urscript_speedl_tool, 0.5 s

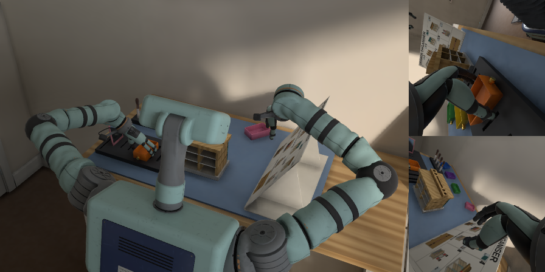R 214 718 1054, 0 100 9, -1 -9 100, 40, tips 13 13 105, 18 66 106, 3 66 105. L -215 966 1270, 14 94 31, -91 0 41, 74, tips 13 4 104, 18 -83 105, 3 -83 105. Base. Camera 1799, 1 58 82, 100 -2 0

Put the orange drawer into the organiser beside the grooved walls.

speedl(in_tool([0.000, 0.000, 0.000, 0.00, 0.00, 0.00]), a=5) # right
rq_move(126) # right
set_thumb([0.000, 0.000, 0.000]) # right
set_index([0.000, 0.000, 0.000]) # right
set_middle([0.000, 0.000, 0.000]) # right
speedl(in_tool([0.004, -0.002, 0.008, 0.00, 0.00, 0.00]), a=5) # left
rq_move(19) # left
set_thumb([0.000, 0.000, 0.000]) # left
set_index([0.000, 0.000, 0.000]) # left
set_middle([0.000, 0.000, 0.000]) # left
set_base([0.000, 0.000, 0.000])
